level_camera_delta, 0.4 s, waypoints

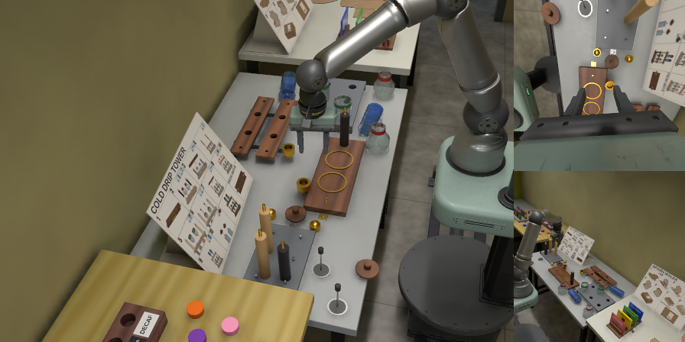R 68 962 1134, 0 100 0, -99 0 15, 52. Camera 1217, -6 67 74, 100 8 0

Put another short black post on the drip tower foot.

R445512366500448500500
